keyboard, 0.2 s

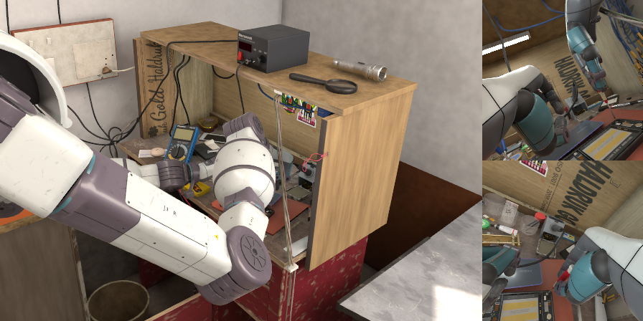R 114 731 1210, 0 100 8, 88 -4 46, 0, tips 21 44 153, 24 70 155, 9 56 79. L 45 764 1284, 73 65 21, -57 75 -34, 0, tips 24 -45 133, 27 -72 136, 9 -54 92. Base. Camera 1592, 1 47 88, 100 -3 0

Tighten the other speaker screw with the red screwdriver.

R> f1 w1 q20
